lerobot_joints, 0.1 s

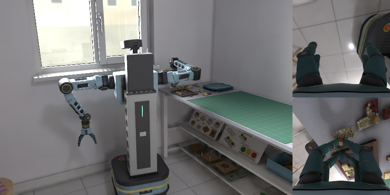R joints 70 96 -56 115 -82 102 -58, 359 -436 806, 0 0 -100, -21 -98 0, 7, tips 19 -12 130, 19 11 131, -19 7 131, -19 -4 131. L joints 55 104 -134 127 -156 32 -30, 101 394 458, 0 0 -100, 0 -100 0, 112, tips 19 66 131, 19 -66 131, -19 -66 131, -19 66 131. Torso joints 453. Base. Camera -1837 407 1365, 93 -24 -28, -26 -97 -2
{"right_j1.pos": 70.5, "right_j2.pos": 96.1, "right_j3.pos": -56.0, "right_j4.pos": 114.5, "right_j5.pos": -81.9, "right_j6.pos": 102.3, "right_j7.pos": -57.9, "right_grip.pos": 6, "right_thumb_x.pos": 18.6, "right_thumb_y.pos": -12.1, "right_thumb_z.pos": 130.5, "right_index_x.pos": 18.6, "right_index_y.pos": 11.1, "right_index_z.pos": 130.6, "right_middle_x.pos": -18.6, "right_middle_y.pos": 7.1, "right_middle_z.pos": 130.6, "right_ring_x.pos": -18.6, "right_ring_y.pos": -4.3, "right_ring_z.pos": 130.9, "left_j1.pos": 55.2, "left_j2.pos": 103.6, "left_j3.pos": -133.7, "left_j4.pos": 127.3, "left_j5.pos": -156.3, "left_j6.pos": 31.6, "left_j7.pos": -30.1, "left_grip.pos": 100, "left_thumb_x.pos": 18.6, "left_thumb_y.pos": 66.1, "left_thumb_z.pos": 131.1, "left_index_x.pos": 18.6, "left_index_y.pos": -66.1, "left_index_z.pos": 131.0, "left_middle_x.pos": -18.6, "left_middle_y.pos": -66.1, "left_middle_z.pos": 131.0, "left_ring_x.pos": -18.6, "left_ring_y.pos": 66.1, "left_ring_z.pos": 131.0, "t1.pos": 453.0, "forward.pos": 0.0, "left.pos": 0.0, "turn_left.pos": 0.0}

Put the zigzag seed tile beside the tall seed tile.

{"right_j1.pos": 71.6, "right_j2.pos": 100.9, "right_j3.pos": -53.8, "right_j4.pos": 119.2, "right_j5.pos": -77.8, "right_j6.pos": 103.9, "right_j7.pos": -35.4, "right_grip.pos": 0, "right_thumb_x.pos": 18.6, "right_thumb_y.pos": -5.7, "right_thumb_z.pos": 128.0, "right_index_x.pos": 18.6, "right_index_y.pos": 1.0, "right_index_z.pos": 126.7, "right_middle_x.pos": -18.6, "right_middle_y.pos": -3.5, "right_middle_z.pos": 125.4, "right_ring_x.pos": -18.6, "right_ring_y.pos": 7.0, "right_ring_z.pos": 125.5, "left_j1.pos": 55.2, "left_j2.pos": 103.6, "left_j3.pos": -133.7, "left_j4.pos": 127.3, "left_j5.pos": -156.3, "left_j6.pos": 31.6, "left_j7.pos": -30.1, "left_grip.pos": 100, "left_thumb_x.pos": 18.6, "left_thumb_y.pos": 66.1, "left_thumb_z.pos": 131.0, "left_index_x.pos": 18.6, "left_index_y.pos": -66.1, "left_index_z.pos": 131.0, "left_middle_x.pos": -18.6, "left_middle_y.pos": -66.1, "left_middle_z.pos": 131.0, "left_ring_x.pos": -18.6, "left_ring_y.pos": 66.1, "left_ring_z.pos": 131.0, "t1.pos": 453.0, "forward.pos": 0.0, "left.pos": 0.0, "turn_left.pos": 0.0}
